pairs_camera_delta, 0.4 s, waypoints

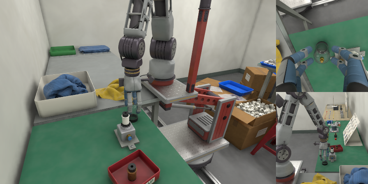R -25 64 684, -1 89 45, 22 44 -87, 51, tips 19 -33 146, 18 34 146, -18 33 146, -18 -33 146. Camera 433, 1 -89 -45

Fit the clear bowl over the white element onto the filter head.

position x=+0 y=+20 z=+10 rotation rx=+0.0 ry=+0.1 rz=+0.0 grip=-16 thumb thumb_x=+0 thumb_y=+9 thumb_z=+0 index index_x=+0 index_y=-10 index_z=+0 middle middle_x=+0 middle_y=-9 middle_z=+0 ring ring_x=+0 ring_y=+9 ring_z=+0
